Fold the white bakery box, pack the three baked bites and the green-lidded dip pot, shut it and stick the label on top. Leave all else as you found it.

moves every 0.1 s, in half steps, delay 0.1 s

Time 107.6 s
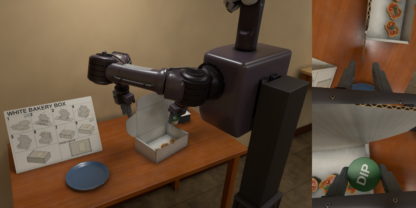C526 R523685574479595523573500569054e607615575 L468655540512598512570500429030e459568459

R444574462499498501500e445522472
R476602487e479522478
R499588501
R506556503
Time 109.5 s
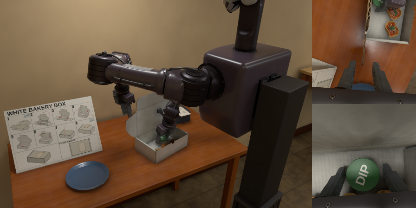C526 R512710568478595522572500569068e600622568 L468655540512598512570500429030e459568459

R510450482500496500497 L504512499
R515404463500488497497e507480518 L506528500
R509394452500470494500 L507534502
R499406445500450492500 L507532502
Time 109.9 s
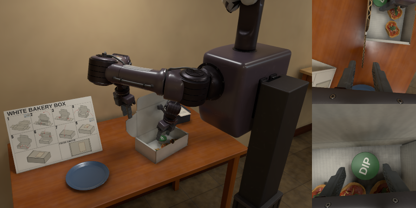C526 R514698563478595521567499575068e601618571 L469659540513598512570500429030e460570461

R491406445499442490500e459444523 L506532503
R487400452499440490500e450414535 L504528501500500500470
R486402469499440493500e460398536 L504516501
R488406481496440496500e477394534 L504504499
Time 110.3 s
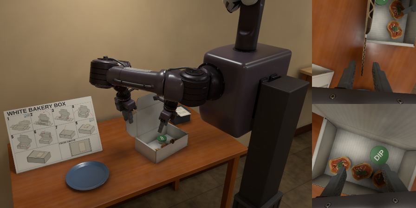C526 R511677552477597510529497596065e593603578 L469666541513598512570500429030e460573462

R487402490494438497500e487390530 L504498499
R489398491493438498500e484386518
R489398491493440498500e487386510
R486400494496440499500e487386498
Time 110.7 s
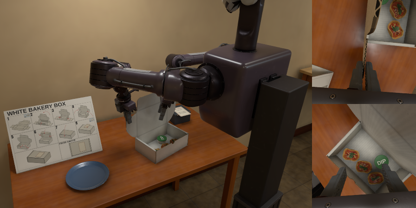C526 R508656550477597496483500599065e591578582 L470666541513598512570500429002e460573462

R485410496496440499500e482396487
R476420501494442500500e475424480
R447434520496450507500e465454475
R417448544497462514500e450472468
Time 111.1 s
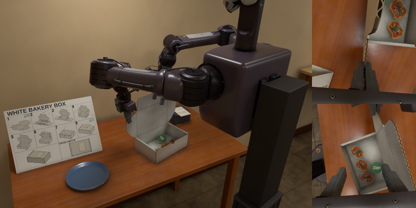C526 R502637550481597483442503582065e586560578 L470666541512598512570500429002e460573462

R403472564497476511500e429486455
R407502571497488506500e412492438
R423538553500496503500
R443558530503500503500
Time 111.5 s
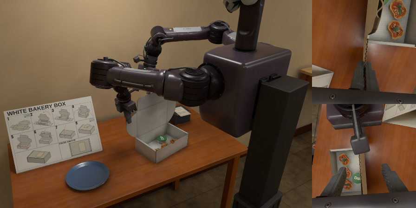C526 R482634564478595477430501571065e570559567 L469666541513598512570500429002e460573462

R473546510
R499518501
hold
hold
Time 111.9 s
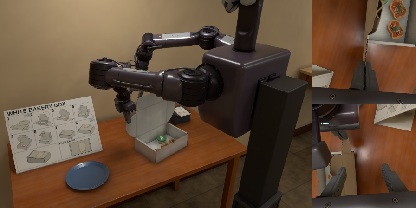C526 R475641567478595478430500571065e565563564 L469666541512599512570500429002e460573462

hold
hold
R504502496
R506504497
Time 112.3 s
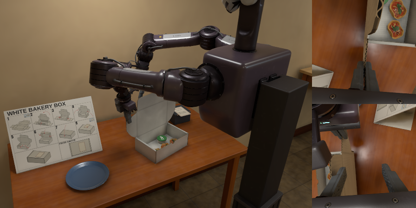C526 R476642566478595478430500571065e565563564 L469666541513598512570500429002e460573462

hold
hold
hold
R521500482
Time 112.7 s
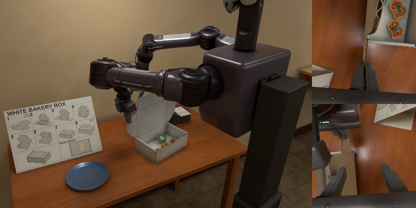C526 R476642566478595478430500571065e565563564 L469666541513598512570500429002e460573462

R536502468
R539506468
R534512469
R532524469499500499503
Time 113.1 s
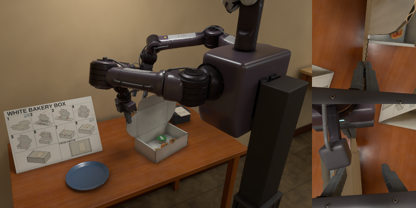C526 R482643560477595479430499572064e573563570 L470666541512598513569501428002e460573462

R529534472499500499503
R524542476
R521548482
R519550485
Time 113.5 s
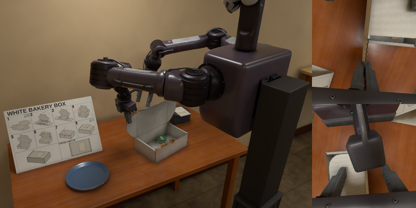C526 R487650555477595478430500572065e576567574 L470666541512598512570500428002e460573462

R516550487
R510548493
R504546499501498499460
R504542499501498499460
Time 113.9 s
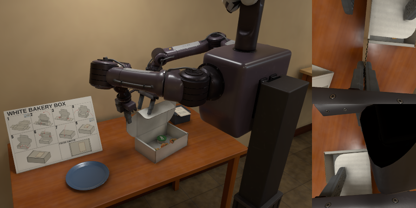C526 R488660554478595478430501572053e576573574 L470666541512598512570500429002e460573462

R504536499501500501460
R501530504501500501470
R501528504
R496522510
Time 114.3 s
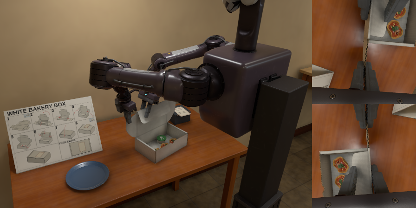C526 R487665555477595478430499572018e575576573 L470666541512598512570500428002e460573462

R496514510500500497504
R510508510
R525504520
R559502549503500497500
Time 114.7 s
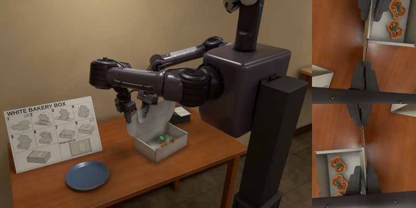C526 R487667557478595478430500572010e575576574 L470666541513598512570500428002e460573463

R589498580506500494500e557482539
R598496592507500496500e567476538
R598498595506500494500
R598498595507500493500
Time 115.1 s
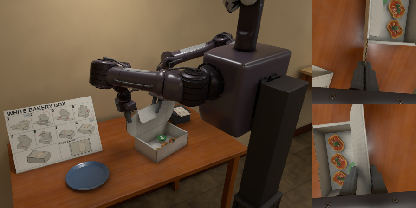C526 R506666575481596481430500572023e590572582 L470666542513598513570500429002e460573462

R595498595507500493500
R596502596509500492500
R588502593510500490477e537482509
R554500559
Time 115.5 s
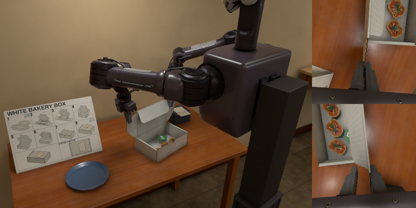C526 R526667596486598487430500572022e603569586 L470666541513598512570500429002e460573462

hold
hold
hold
hold
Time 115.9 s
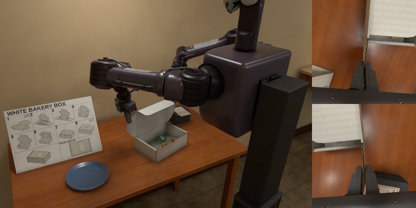C526 R528666598487598488430500572002e604568586 L470666541513598512570500429002e460573462

R503498497
hold
hold
hold
hold
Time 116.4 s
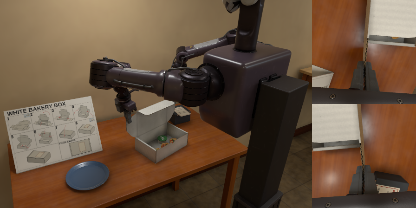C526 R528666598487598488430500572002e604568586 L470666541513598512570500429002e460573462

hold
R500496497
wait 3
R503496494500512500504 L506498494499488501504
R507496490500524500500 L509498492499478501500
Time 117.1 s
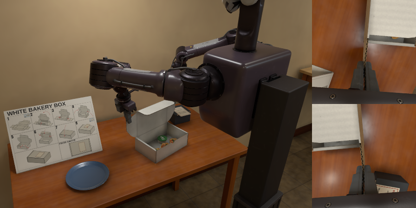C526 R528666598487598488433500574002e604569586 L470666541512598513573500431002e460574461

R510498487500526500500 L513498490499474501500
R509498486500528500500 L513498490499472501500e499502499
R509498486500532500500 L516500490500468500500e499504496
R509498483500536500500 L517500492500464500500e497504497
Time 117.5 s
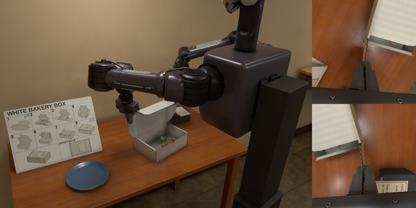C526 R529666596485598491450500587002e609570587 L472666539509598515586500448002e459574458

R507498482500536500500 L517498492500462500500
R507498482500536500500 L517500492499464499500
R506498480496536499500 L517500495499464496500
R503498480490536498500 L520498495497464491500
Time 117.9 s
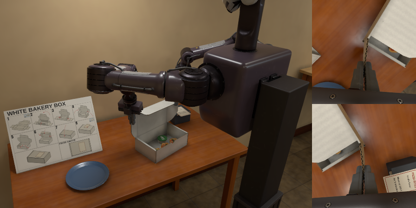C526 R531666592484599495476501597002e612572587 L475666538505598517596499474002e458576456

R502498482487536498500 L520498495497466489500
R502498482486534500500 L520498497500466486500
R502498482486528503504 L518498499502470484500
R500498483483524505500 L517498500503476483504
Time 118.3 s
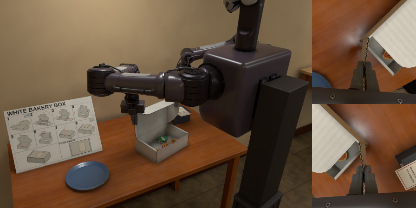C526 R531666589483598491500509600003e613574587 L479666537509598517600491498003e458578456

R500498483482522504504 L514498500505478482504
R499498484482522504504 L516498502505478482504
R497498486483522505504 L516498502505478482504
R497498486483522505504e507506502 L514498500505478482504
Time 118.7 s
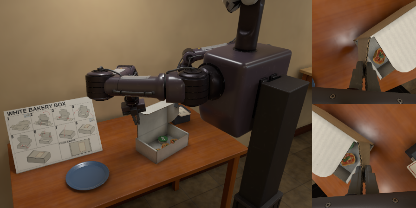C526 R531666586479596483516520597006e616577587 L481666538517596521597480515005e458580452

R497498486483522505504e508508500 L514498500505480482504
R497498486482520507504 L514500503506480483504
R497498486481520510504 L513500504507480482504
R496498487481520510504 L513498504507480482504
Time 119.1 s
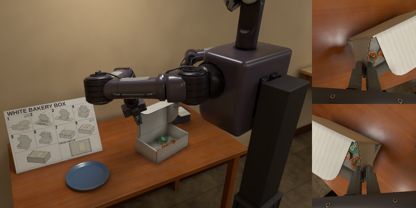C526 R530666584472593476530532590008e620579587 L484665538525593527590468528008e458582448

R496498487483520508504 L513498504509480483504
R496498487483520508504 L513498504509480483504
R495498489483522511504 L511498506510478482504
R493498487481524512504 L511498506512476480504
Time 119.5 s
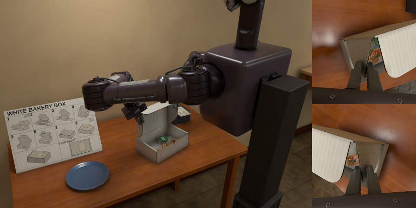C526 R529665582463588471541544580011e625582587 L486665540530588537581456539010e458585442

R493498487481524515504 L511498506513476482504
R493498487481524515504 L511498506514476483504
R495500486486524517504 L514500506516476485504
R499502484491522520504 L517502500520478489504
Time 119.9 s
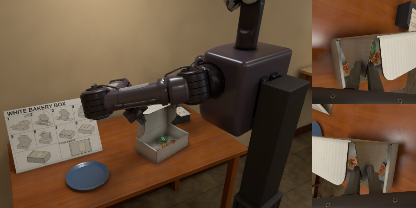C526 R527665579448580469549557566013e634587585 L488665541532580551567443547013e459589434

R507508482501514521504 L518508493520486500504
R514512480510504519504 L519512485518494510504
R517514480514500517500 L519514482520498514500
R519516482517500517500 L519516482520500514500
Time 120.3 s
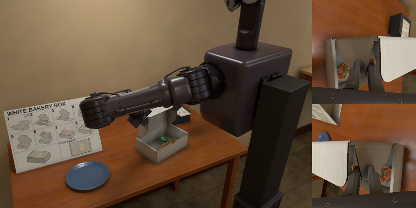C526 R529667576435573478544559567014e644589581 L492667539523573564568441543013e461591425

R519520479520500520500 L520520480520502517500
R519524479521498522500 L520524480522502520500
R519528479521498522500 L520528480522502520500e507516482
R517528480521498522500e521512488 L520528480522502520500e507518487
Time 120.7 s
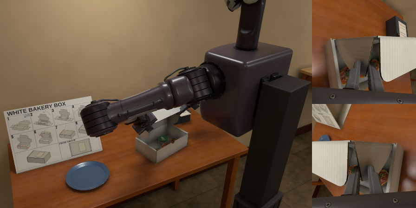C526 R533671572424564489535554577014e653592577 L496671535513564575577446533013e463593418

R517530483521498522500 L517530483522502520500
R514532483521498522500 L516532485522502520500
R514534483521500522500 L514534483521500522500
R513534485521500522500 L514534486522500523500
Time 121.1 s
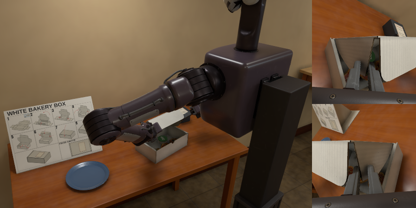C526 R537677568415552499526545585014e656596574 L499678531503552585586455525013e465600417

R513538487522498523500 L513536487525502523500
R511540489525498523500 L511538489524504524500
R510536490525498520500 L509536489521504524500
R509532492521496516500 L507530490518502519500
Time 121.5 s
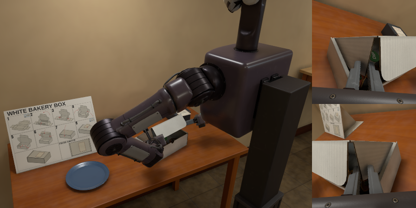C526 R539685567407536507519532593013e654605572 L501685529496537593593469517012e469611420

R506520494513496510500 L506518494510502510500e508524517
L504506496503502503500
hold
hold
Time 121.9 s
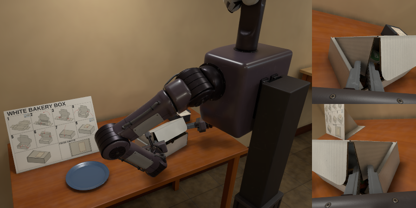C526 R540688566405532508517527595013e653608571 L501688528494532595595473515012e470614422

R501500496499500499507 L501498496501500499510
L503496492501500499505
L503492483
R501500499499498501500 L502488473
L501482455
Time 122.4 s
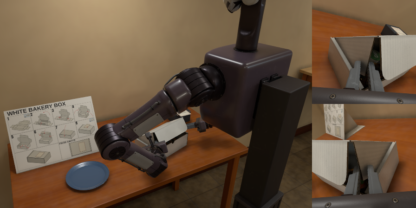C526 R540687566406532508517527595013e653608571 L502687526494532594595473515016e470612419

L498480443499504499540
L470474451485522496540
L440468464472540491540
L444464479466546497540
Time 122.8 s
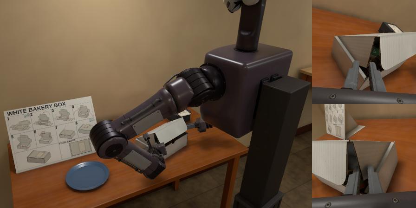C526 R540687566405532508517527595013e653608571 L497682516505539592596472507024e467595408

L468464495463550508535
L500464517464552521500
L526466536470552532500
L542468546473552538500
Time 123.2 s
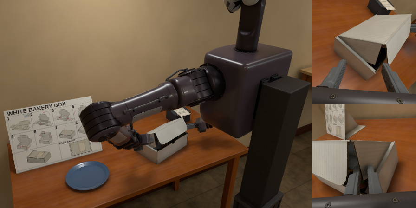C526 R540687566405532507516527595013e653608571 L493674517531563572595478478066e465586408

L543468547474552539500e462500598
L542468546474550542500
L540468544474550542500
L539488543477544534500
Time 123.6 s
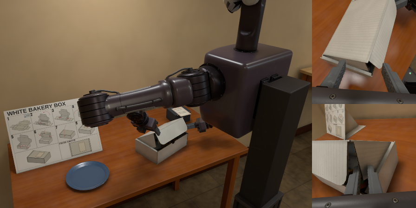C526 R540688566405532507516527595013e653608571 L502668527531584545584499445066e458585433

L536512543483532525500
L531534529491518517500
L522544514500508511500
L511534503504502504500
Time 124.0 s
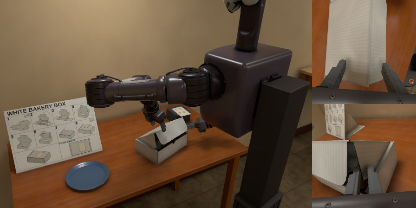C526 R540688566405532507516527595013e653608571 L509672535523593530570505429066e459587452

L504514499
hold
hold
R504498496499500499510 L506508494515490516494
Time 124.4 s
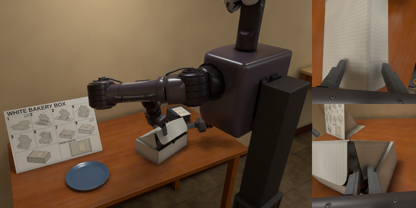C526 R540688566405532508517527595012e653608571 L509675536522592531570507429066e459588452

R510496496499500499505 L510516493526482527493e500516483
R518494496 L509510492521486522500
R527490496 L503502494511494511500
R540484495 L499504499508498511495
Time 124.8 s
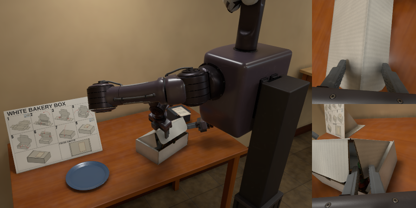C526 R542687566406533507517527595019e656605570 L511677535506589545573527437059e459590450

R554480495501500501513 L497506503513500516490
R567476494 L497508503518502521500
R568476495501500499500 L497508500521502522497
R539490515517502489500 L499508499518500519500
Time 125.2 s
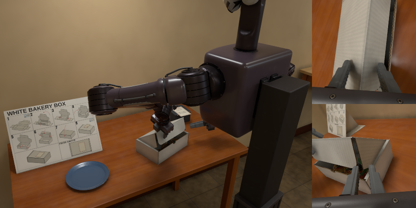C526 R555683565406532508517527595017e665597568 L510678536494584555568543441047e459593448

R507508535536502479500e498486507 L501510496514500517500e503508506
R491516548543504475500 L506516497514500514500
R491518548544504474500 L504520496514500514500
R494516545544504474500 L506520494513500513500
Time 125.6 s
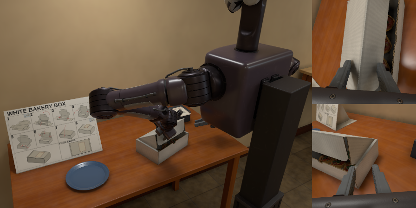C526 R557684573412543520521499598030e664596569 L511681536484576563562558447047e460595450

R495512547544506474500 L504520493511500514500e509514533
R494512548544506474500 L504520493510500513500e514520534
R492512549544506474500 L503518494508496509500e515524530
R494512548543506475500 L504512499502476490500
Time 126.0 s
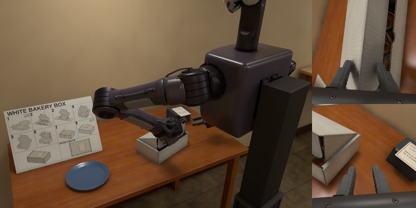C526 R556688584422549538521462590030e659599571 L512685535476569569556567452047e463599457

R495510544540504475500 L510508502493458470500e513558454
R495506532533504479500 L510504502486470469500e514560428
R495504521523504486500 L504504496481494477500e518554424
R498504516517502489500 L500506492479508481500
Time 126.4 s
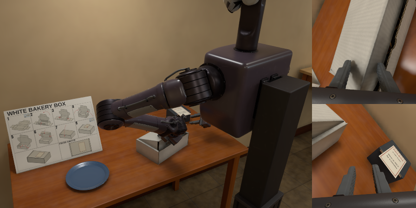C526 R554690593432549554515436576030e654604572 L513686535475577559575553462047e466611445

R500502517517502489500 L499508490478512483500
R497502520520502489500 L500508492475512483500
R495506527527502485500 L503514492468512476500e509514535
R494508537534504481500 L504518490458514468500e506502558
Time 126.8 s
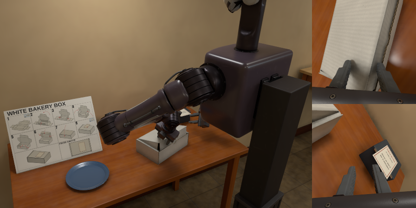C526 R554691598437546562510425565030e650608572 L513688534491588546578535448047e469616444

R495506544539506476500 L504516490455514471500e502490571
R494506545543506475500 L503516492461512477500e505488571
R494506545544504474500 L504516493469508483500
R495504544544504474500e438538493 L503512494476506490500e509492550
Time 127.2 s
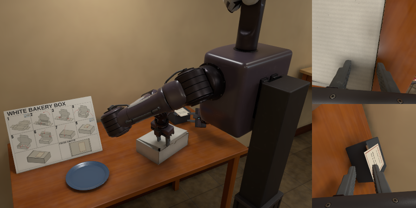C526 R552693608446535577497408540030e640617571 L514691533512598518576502436047e470614457

R497502528531504481500 L503508497486504494500e502486537
R497498508513502493500 L503508497e498488518
L503508497e498494507
L500504497
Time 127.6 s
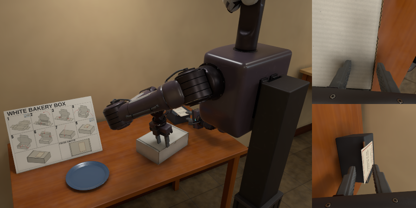C526 R552694613451526583487403522030e634620571 L514693532516598509575493435047e470612462

L475492502506500503500
L438478508514498506460
R499498499 L432462519516498502460
L454450528511500497460
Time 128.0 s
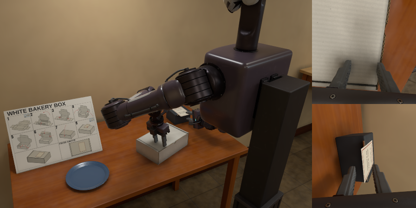C526 R552694613451526583487403523030e634620571 L505690534514598515576499435047e466608456

L464454538506500497460
L460468542501500499470
L467480532
hold
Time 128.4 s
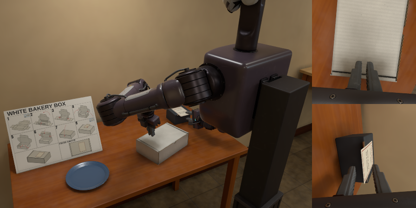C526 R552694613451526583487403523030e634620571 L496682542516597518576500435000e465605459

L499498499
hold
hold
hold
